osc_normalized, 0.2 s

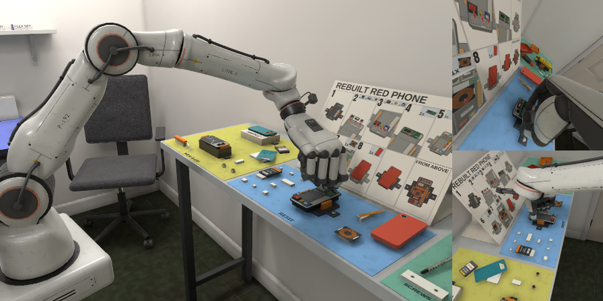R 629 -377 34, -2 -5 -100, -17 -98 5, 0, tips 25 53 155, 26 80 157, 9 62 105, -14 57 94, -30 55 85. Camera -74 -772 433, 64 68 -35, 72 -69 -2

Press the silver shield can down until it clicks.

[0.000, 0.000, -0.016, 0.000, 0.000, 0.000, 1.00, 0.000, 0.000, 0.000, 0.000, 0.000, 0.000, 0.000, 0.000, 0.000, 0.000, 0.000, 0.000, 0.000, 0.000, 0.000]
